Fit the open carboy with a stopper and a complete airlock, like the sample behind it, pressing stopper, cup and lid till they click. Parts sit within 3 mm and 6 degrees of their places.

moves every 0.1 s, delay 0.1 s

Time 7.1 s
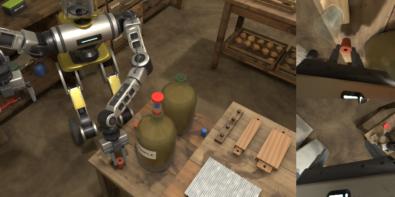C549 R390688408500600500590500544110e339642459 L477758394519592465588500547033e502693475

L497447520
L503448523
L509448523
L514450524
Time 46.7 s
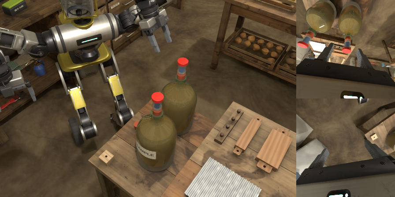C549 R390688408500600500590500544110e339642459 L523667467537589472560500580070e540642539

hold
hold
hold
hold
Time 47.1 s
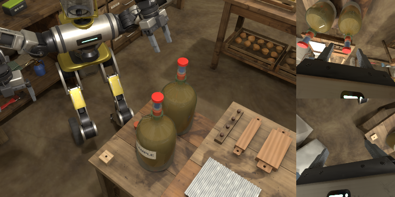C549 R390688408500600500590500544110e339642459 L523667467537589472560500580070e540642539

hold
hold
hold
hold
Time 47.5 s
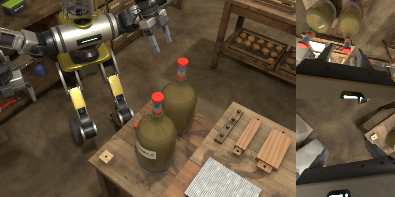C549 R390688408500600500590500544110e339642459 L523667467537589472560500580070e540642539

done
